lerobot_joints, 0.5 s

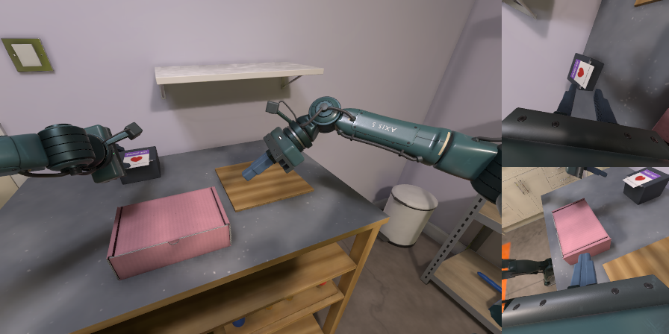R joints 91 61 -84 96 -50 60 -52, 503 -176 147, 15 77 -62, 98 -20 0, 0. L joints 110 28 -114 89 -130 46 0, 676 102 156, 84 -13 -53, -55 -15 -83, 33. Torso joints 283. Base. Head -21 31. Camera 113 -32 415, 80 -31 -51, -36 -93 0
{"right_j1.pos": 90.6, "right_j2.pos": 61.4, "right_j3.pos": -84.1, "right_j4.pos": 96.5, "right_j5.pos": -50.3, "right_j6.pos": 60.1, "right_j7.pos": -52.0, "right_grip.pos": 0, "left_j1.pos": 110.0, "left_j2.pos": 28.0, "left_j3.pos": -113.7, "left_j4.pos": 88.9, "left_j5.pos": -129.6, "left_j6.pos": 46.4, "left_j7.pos": -0.1, "left_grip.pos": 30, "t1.pos": 283.5, "forward.pos": 0.0, "left.pos": 0.0, "turn_left.pos": 0.0, "pan.pos": -21.0, "tilt.pos": 30.9}

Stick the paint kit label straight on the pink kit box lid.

{"right_j1.pos": 90.6, "right_j2.pos": 61.5, "right_j3.pos": -84.1, "right_j4.pos": 96.6, "right_j5.pos": -50.3, "right_j6.pos": 60.1, "right_j7.pos": -52.0, "right_grip.pos": 0, "left_j1.pos": 103.7, "left_j2.pos": 18.3, "left_j3.pos": -116.8, "left_j4.pos": 77.6, "left_j5.pos": -145.3, "left_j6.pos": 50.4, "left_j7.pos": 4.6, "left_grip.pos": 30, "t1.pos": 283.5, "forward.pos": 0.0, "left.pos": 0.1, "turn_left.pos": 0.0, "pan.pos": -20.9, "tilt.pos": 30.9}
